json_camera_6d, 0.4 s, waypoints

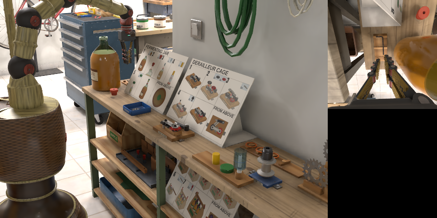R -212 -289 2407, 1 94 33, -85 19 -49, 14. Base. Camera 708, -1 -94 -35
{"arm": {"position": [-0.212, -0.289, 2.407], "rotation": [0.528, 0.276, -0.803, -0.849, 0.187, -0.494], "gripper": 0.014}, "base": [0.000, 0.000, 0.000]}

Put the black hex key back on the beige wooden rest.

{"arm": {"position": [-0.212, -0.384, 2.369], "rotation": [0.527, 0.285, -0.800, -0.850, 0.184, -0.494], "gripper": 0.014}, "base": [0.000, 0.000, 0.000]}
